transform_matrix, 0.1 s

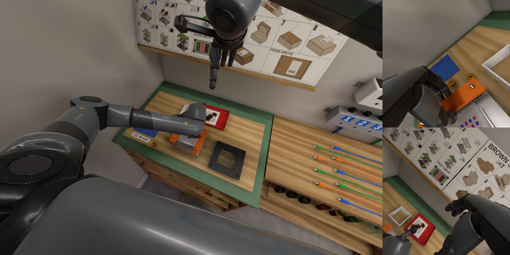R 503 50 453, 0 0 -100, 100 0 0, 96, tips 17 -13 122, 29 106 123, 6 107 125, -18 107 121. L 500 198 89, 0 0 -100, -15 -99 0, 26, tips 17 -24 123, 25 -67 124, 6 -67 124, -14 -43 56. Base. Head 16 56. Camera 119 20 711, 54 15 -83, 28 -96 0
right matrix: 0.000 1.000 0.000 0.503 1.000 0.000 0.000 0.050 0.000 0.000 -1.000 0.453; gripper: 0.096; thumb: 0.017 -0.013 0.122; index: 0.029 0.106 0.123; middle: 0.006 0.107 0.125; ring: -0.018 0.107 0.121
left matrix: 0.988 -0.153 0.000 0.500 -0.153 -0.988 0.002 0.198 0.000 -0.002 -1.000 0.089; gripper: 0.026; thumb: 0.017 -0.024 0.123; index: 0.025 -0.067 0.124; middle: 0.006 -0.067 0.124; ring: -0.014 -0.043 0.056
base: 0.000 0.000 0.000
head: 0.279 0.977

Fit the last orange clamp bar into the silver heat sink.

right matrix: 0.000 1.000 0.000 0.503 1.000 0.000 0.000 0.049 0.000 0.000 -1.000 0.453
left matrix: 0.988 -0.155 0.001 0.500 -0.155 -0.988 0.002 0.198 0.000 -0.002 -1.000 0.084; gripper: 0.011; thumb: 0.019 -0.048 0.116; index: 0.024 -0.054 0.120; middle: 0.006 -0.057 0.121; ring: -0.013 -0.043 0.056
